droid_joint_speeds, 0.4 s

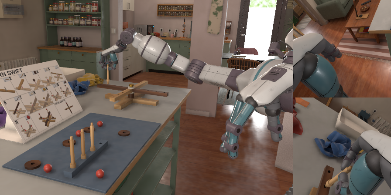R joints 12 84 56 64 56 -77 19, 518 -1043 1026, 5 -7 -100, 57 -82 8, 0, tips 25 44 133, 27 71 135, 9 55 78. L joints 145 54 -75 132 82 -97 77, 585 138 1089, 0 0 -100, -100 0 0, 119, tips 21 14 152, 30 -130 154, 6 -130 154. Torso joints 273. Base. Camera 1025 494 1331, -43 -86 -28, -90 44 3

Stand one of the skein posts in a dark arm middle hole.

[0.00, -0.01, -0.01, 0.00, 0.00, 0.01, 0.00, 1.00, 0.000, 0.000, 0.000, 0.000, 0.000, 0.000, 0.000, 0.000, 0.000, 0.00, 0.00, 0.00, 0.00, 0.00, 0.00, 0.00, 0.00, 0.000, 0.000, 0.000, 0.000, 0.000, 0.000, 0.000, 0.000, 0.000, 0.000, 0.000, 0.000, 0.000]
